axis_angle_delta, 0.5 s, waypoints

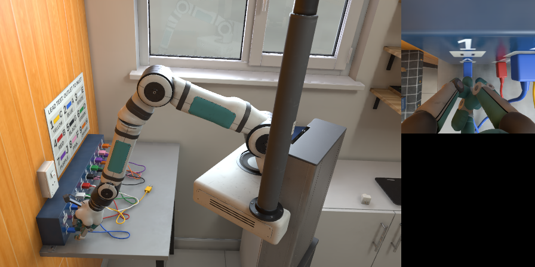R 565 377 36, 43 33 -84, -18 -88 -44, 21, tips 0 24 107, -22 9 82, 14 19 146, 4 -7 129, -23 -7 146. Base. Camera -285 824 944, 51 -71 -48, -80 -60 5

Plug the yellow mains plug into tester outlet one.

position: -1.9 -1.8 3.6; rotation: 0.50 -0.21 -0.84 0.6; gripper: 2.8; thumb: 0.0 0.5 -0.7; index: 0.3 -0.2 1.2; middle: 0.1 0.1 0.0; ring: 0.5 -0.4 -0.7; little: 0.0 -0.1 0.1
